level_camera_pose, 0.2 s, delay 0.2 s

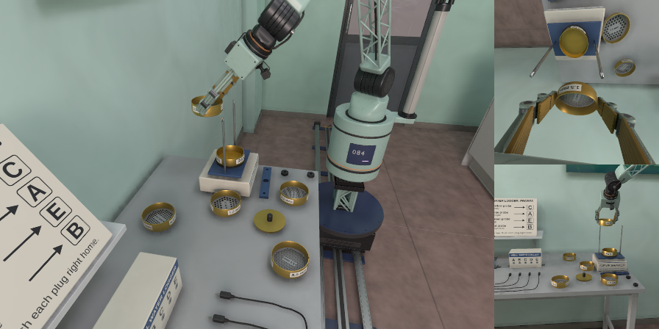R -120 367 930, -61 77 21, -34 -1 -94, 104. Base. Camera 701, 0 55 83, 100 0 0
R470592482439577521466499406104 B500500500

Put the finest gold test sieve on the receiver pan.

R492592484440578517474500404092
